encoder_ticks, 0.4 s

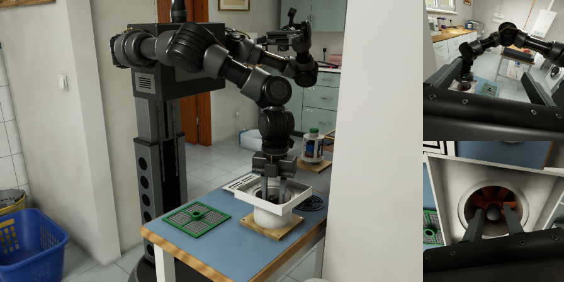R joints 97 13 -132 66 -55 21 -142, 635 -218 933, 0 0 -100, 94 34 0, 36. L joints 56 40 -21 138 -54 3 -80, 429 75 1324, 22 -97 -7, -98 -21 -2, 110. Torso joints 818. Base. Camera 1105 -961 1389, -65 69 -32, 74 68 -2
3150,2194,550,2802,1427,2290,429,36,2687,2509,1814,3612,1438,2077,1139,110,818,0,0,2048

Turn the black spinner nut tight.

3164,2187,516,2815,1460,2305,303,0,2687,2509,1814,3613,1438,2077,1139,110,818,0,0,2048
